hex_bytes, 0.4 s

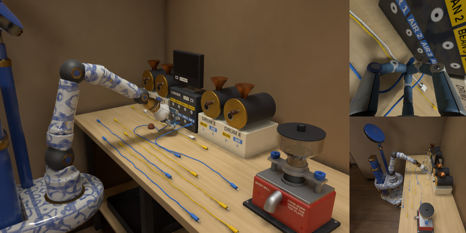R -3 557 1436, 61 69 40, 75 -32 -58, 1, tips 0 -11 133, 5 2 130, -8 6 133. Base. Camera 599, 0 34 94, 100 1 0

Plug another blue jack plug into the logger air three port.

88482D87076F89584CFFF800800800800800800800800800800800800
